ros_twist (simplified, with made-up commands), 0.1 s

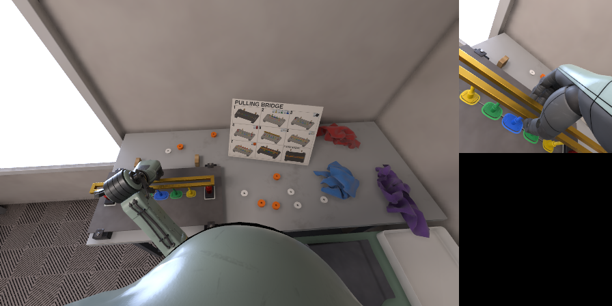R 407 376 152, 3 -1 -100, 97 24 3, 36, tips 20 28 148, 31 83 150, 9 83 149, -13 51 67. Base. Head 10 53. Camera 104 14 828, 60 10 -80, 17 -98 0

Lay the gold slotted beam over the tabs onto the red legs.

twist: {linear: {x: 0.006, y: -0.006, z: -0.018}, angular: {x: 0.00, y: 0.00, z: 0.00}}
gripper: {position: 0.022}
thumb: {thumb_x: 0.000, thumb_y: 0.000, thumb_z: 0.000}
index: {index_x: 0.000, index_y: 0.000, index_z: 0.000}
middle: {middle_x: 0.000, middle_y: 0.000, middle_z: 0.000}
ring: {ring_x: 0.000, ring_y: 0.000, ring_z: 0.000}
cmd_vel: {linear: {x: 0.000, y: 0.000}, angular: {z: 0.00}}
head: {pan: 0.00, tilt: 0.00}
